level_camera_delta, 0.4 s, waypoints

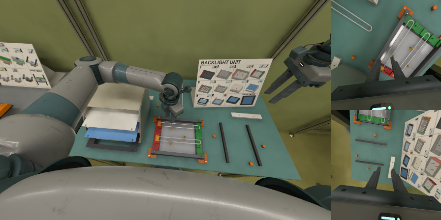R 457 369 307, 0 100 0, 10 0 100, 40. L 25 554 299, 0 100 0, 58 0 -82, 36. Base. Head 6 57. Camera 637, 0 84 54, 100 0 0

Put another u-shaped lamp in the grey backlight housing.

R500500500 L469500598501423500504 B500500500 E499499
